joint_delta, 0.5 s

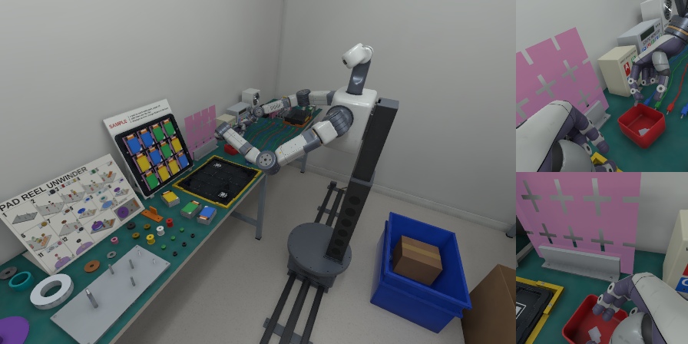R joints 76 22 -98 58 100 -27 42, 712 -20 109, -13 63 -76, 99 4 -14, 31, tips 15 24 124, 23 70 125, 6 70 126, -10 40 66, -21 39 60. L joints 47 32 -36 73 79 -58 -16, 674 162 157, -1 -39 -92, -81 54 -22, 2, tips 15 -34 123, 16 -58 124, 7 -43 74, -10 -40 65, -22 -39 59. Torso joints 748. Base. Camera -68 1299 854, 35 -76 -55, -89 -45 6

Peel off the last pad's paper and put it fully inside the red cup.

R440543570532573533535499t500500500i500500500m500500500r500500500l500500499 L498396500452414617668508t500504501i499494501m500500501r500500501l500500500 B500500500
